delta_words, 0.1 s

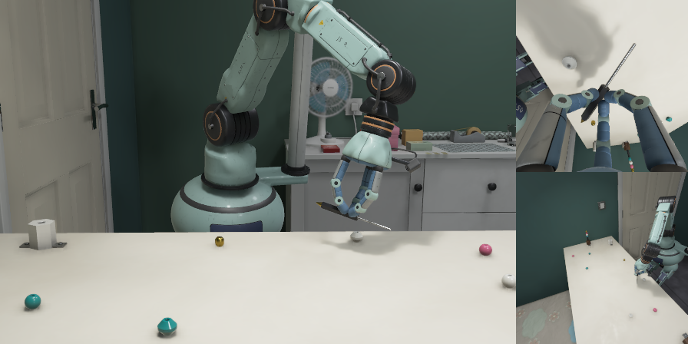R 177 265 985, -30 95 -9, -49 -23 -84, 9, tips 0 -14 147, 8 8 145, -8 8 145. Base. Camera 349, 0 19 98, 100 1 0

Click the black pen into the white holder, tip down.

R left 52 up 8 away 3 tipaway 6 ccw 19 tipleft 10 close 9t500507497i497495497m503494498 B500500500
